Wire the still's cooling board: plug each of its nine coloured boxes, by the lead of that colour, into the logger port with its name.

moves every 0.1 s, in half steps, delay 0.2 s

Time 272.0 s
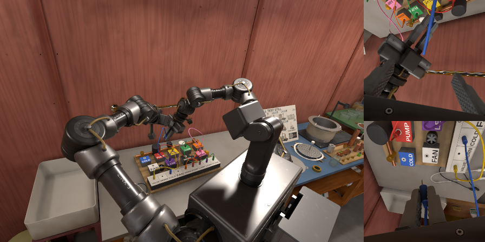C531 R491673481455589491562524425011e584599492 L488638470525562574405500533090e442592363

R408518534478518498500 L478488467491532506500
R398522538475518498500 L478520479489536507500
R398526538476518501500 L478530482487538509500
R410538533478518501500 L482530479489538510500
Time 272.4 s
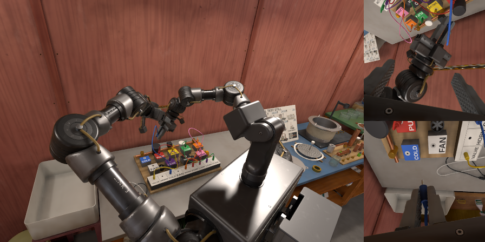C531 R477675486455588484555514418011e573603491 L484630462534566567412498547090e441586355

R426556527483516501500 L486528477489540510500
R451580518487510501500 L484528476489538510500
R472600511494506501500 L481528478489538510500
R491608506 L480530480489538510500
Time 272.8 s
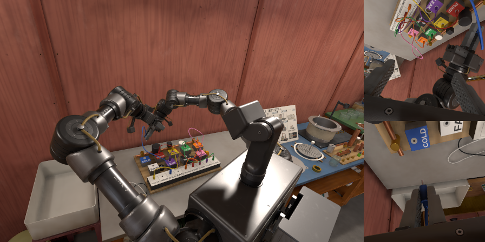C531 R461684492453585477546501411011e555614486 L481636458545573551427497569090e440587356

R498606503e490562501 L482530479489538510500
R502592501500500500500e489554498 L482528477491538511500
R501576498e490546494 L480526476493538512500
R499546497 L477526476494538513500
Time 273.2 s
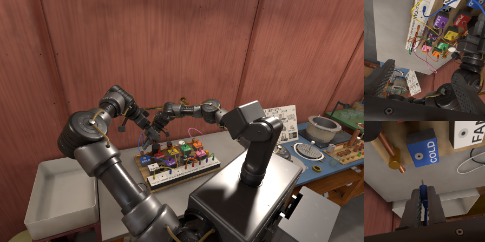C531 R458705493452585476545500411011e550627485 L477642454551579533447499585090e444587361

R501524498 L478528479496538514500
L480524483499534513500
L485518486500526512500
L490512489500518507500
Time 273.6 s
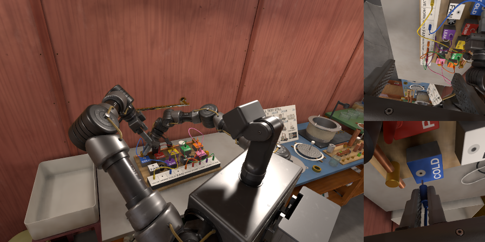C531 R458713493452585476545500411011e548634484 L472647449551585517471498596090e450584366

R500498500 L493506493
L497502498499502502500
hold
hold
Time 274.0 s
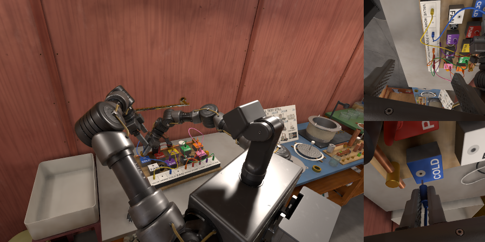C531 R458713493452585476545500411011e548634484 L470649448549587511482497598090e453583369

L503500499
hold
hold
R500498500
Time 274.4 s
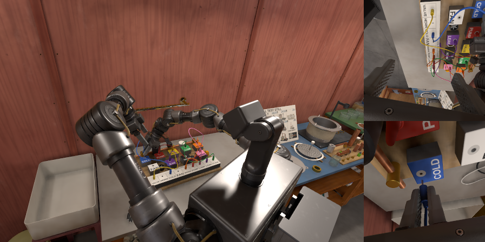C531 R458713493452585476545500411011e548634484 L470649448548587511481498598090e453583369

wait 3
R501504498
R500514500
R500522500
R500528500
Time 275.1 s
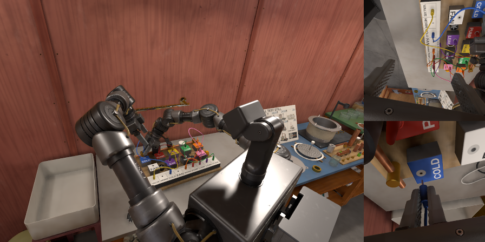C531 R458713493452585476545500411011e548634484 L470649448548587511481498598090e453583369

R500528500
R502524501
R498526499
R498526499
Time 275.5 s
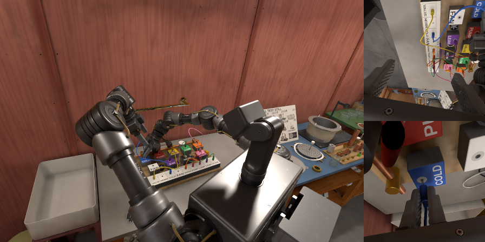C531 R459717493452584476545500411011e548637483 L471649448548587511481498598090e453583369

R498528499
R498534499
R498536499
R498538499
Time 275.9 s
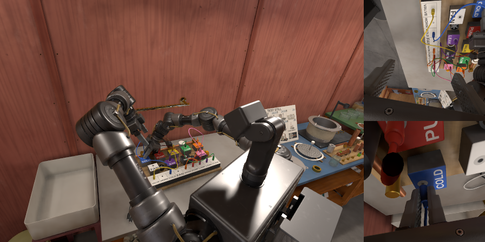C531 R459718493451584476545501411011e547639483 L471649447548587511481497598090e453583369

R498540499
R498538499
hold
R498534499
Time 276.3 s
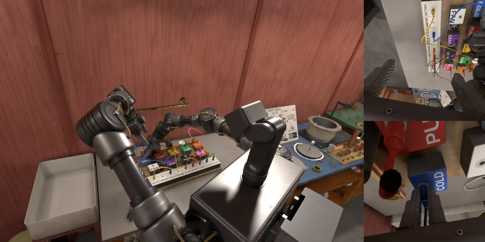C531 R459719493451584476545501411011e547640483 L471649447548587512481497598090e453583369

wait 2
R498522499499500497529
R498512499
R498510499
hold
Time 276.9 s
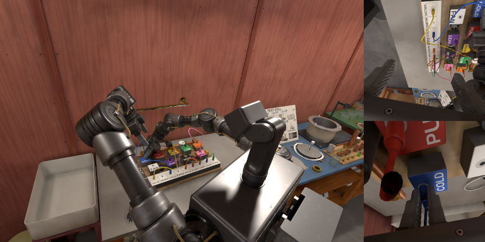C531 R459719493451584476545500411011e547640483 L471649447548587512481497598090e453583369

R498500499
hold
hold
hold
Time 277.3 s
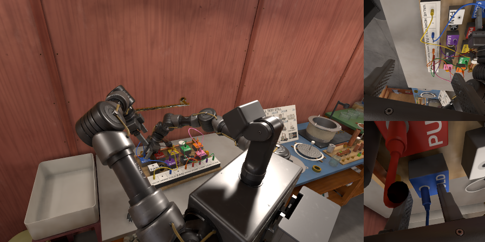C531 R459720493452584476545500411040e547640483 L470649448548587511481498598090e453583369

hold
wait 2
R511470505501500498500 L496506495500512504500
R520436510503500495500 L491514492501524510500
R525404513504500493500 L488518490501534513500
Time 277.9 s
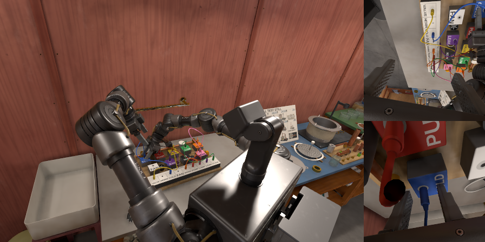C531 R459720493452584476545500411040e548639483 L470649448548587511482498598090e454583370

R524394510504500493500 L487520487502538515500
R518388509503500492500 L484520485502538515500
R511388505504500490500 L482522487501538517500
R508390503504500490500 L484522488502538515500
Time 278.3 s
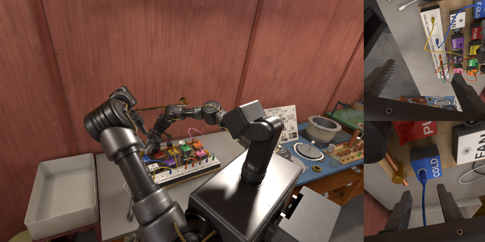C531 R463705495455587478545500411040e551628486 L468652446543590503501496600090e459581373

R508388503505500492500 L484522488502538515500
R510390504504500490500e486420465 L482520487502538515500
R508392503504500490500 L483520489504540517500e529500518
R508412503503500492500 L483522489508540514500e519500512
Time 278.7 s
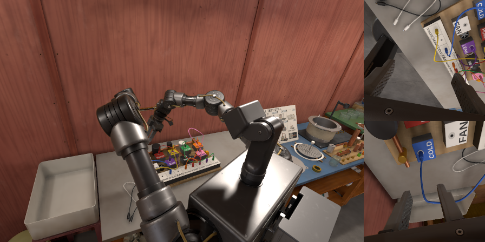C531 R465683496460589480544500410040e551613483 L465657443533594494527496596090e465580377

R504434500503500495500 L482522491509538513500e510500506
R502464501 L482522491509538513500e508496503
L484520492509538513500e504498500
L485520493510540514500e498498499
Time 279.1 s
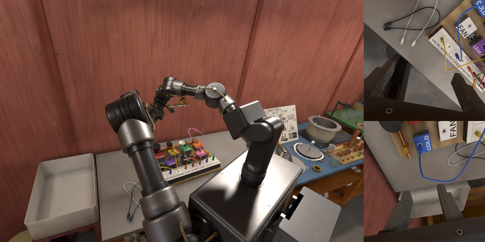C531 R466664497465592483544500410040e548600475 L461661441520598491555496584090e470579379

L484520495510540514500e492498495
L484520492510540514500e486500491
L484520492510538511500e479502484
L484520492512538510500e470506481
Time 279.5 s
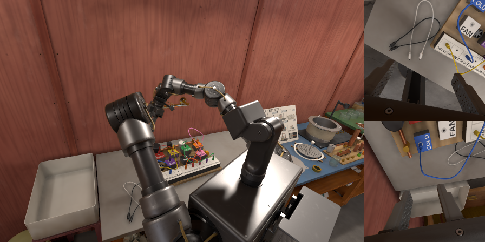C531 R466664497465592483544500410040e548599475 L458665440511599493573497568090e469579379

L485520493514538509500e460508477
L485520493515538507500e454512476
L487520494514540504500e450514474
L487520494514540504500e449520472
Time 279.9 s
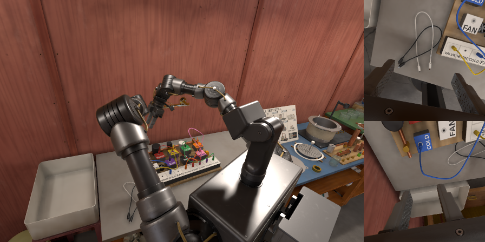C531 R466664497465592483544500410040e548600475 L455669439502600499588498547090e464580375

L487522494516538505500e448524470
L486532496516538505500e452524472
L489548495514538504500e456528477
L490576496512532503500
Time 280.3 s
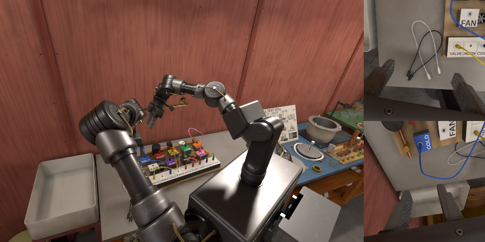C531 R466664497465592483544500410040e548600475 L453673438500600509598498522090e454583370

L493604496511526502500e448572496
L495618497509522501500e450586504
L495616497507518500500
L497596498506512499500e466578505
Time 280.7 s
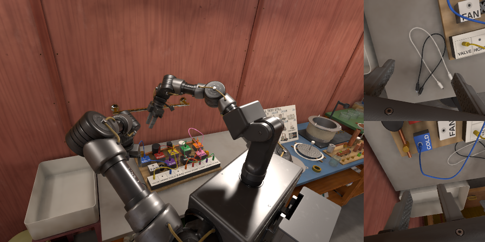C531 R466664497465592483544500410040e548600475 L451686437500598517600500499090e445592367

L498572499504508500500e473566502
R503498499 L500540500
L500516500502502501500
L500502500
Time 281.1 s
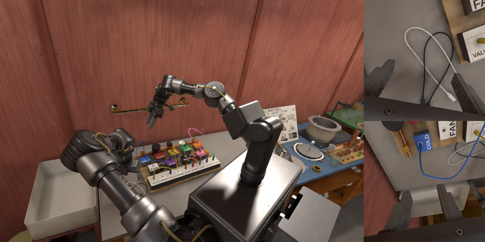C531 R466664497465592483544500410040e548599475 L450707437503598521599500489090e437609368

hold
hold
hold
L504524512500496500460
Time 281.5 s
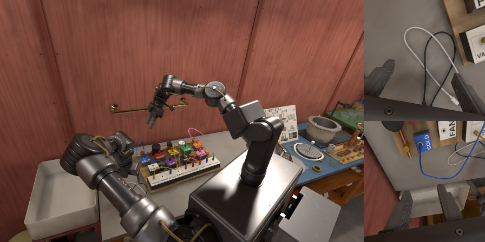C531 R466664497465592483544500410040e548599475 L450708437502598522599500489090e437609368

L506552525500492500460
L506578535500490500460
L504586538500488500460
L503588528500492500460
L503582514500494500472
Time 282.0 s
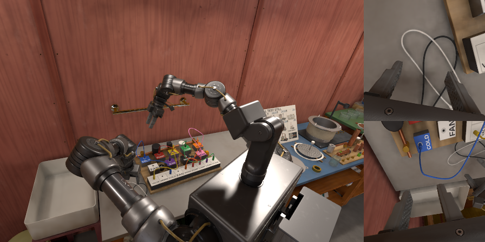C531 R466664497465592483544500410040e548599475 L450716440502598522600500493061e439616373

L500564504
L500546500
L500524500
hold
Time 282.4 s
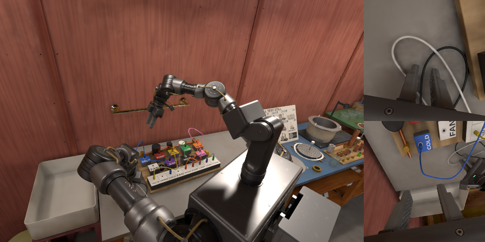C531 R466664497465592483544500410040e548599475 L451733444501598521600500497018e441629379

hold
hold
L500500500500500500482
hold
hold
